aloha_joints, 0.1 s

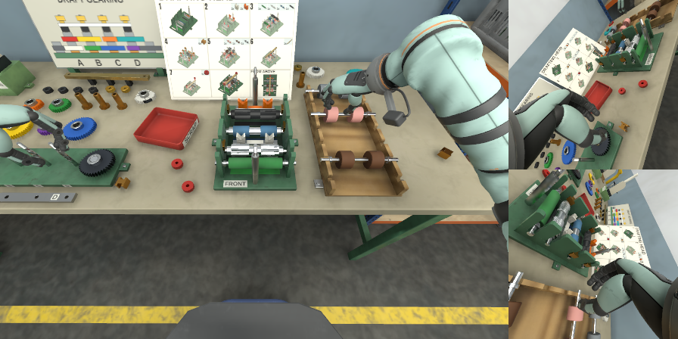R joints 61 53 -20 109 92 -98 15, 584 -195 147, 31 -19 -93, 54 84 1, 27, tips 13 20 105, 18 59 105, 4 59 105. L joints 111 124 -89 132 121 -61 23, 413 348 190, -1 0 -100, -90 43 0, 25, tips 12 -21 104, 18 -59 106, 3 -59 105. Torso joints 159. Base. Head 0 42. Camera 197 0 459, 56 0 -83, 0 -100 0
[1.936, 2.157, -1.559, 2.301, 2.113, -1.071, 0.402, 0.31, 0.012, -0.021, 0.104, 0.018, -0.059, 0.106, 0.003, -0.059, 0.105, 1.058, 0.933, -0.357, 1.907, 1.600, -1.713, 0.270, 0.33, 0.013, 0.020, 0.105, 0.018, 0.059, 0.105, 0.004, 0.059, 0.105, 0.159, 0.000, 0.000, 0.000, 0.002, 0.734]

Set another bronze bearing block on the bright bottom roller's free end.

[1.936, 2.156, -1.559, 2.301, 2.112, -1.071, 0.403, 0.32, 0.012, -0.021, 0.104, 0.018, -0.059, 0.106, 0.003, -0.058, 0.105, 1.008, 1.053, -0.334, 1.925, 1.583, -1.736, 0.523, 0.34, 0.013, 0.019, 0.105, 0.018, 0.059, 0.105, 0.004, 0.059, 0.105, 0.159, 0.000, 0.000, 0.000, 0.000, 0.732]
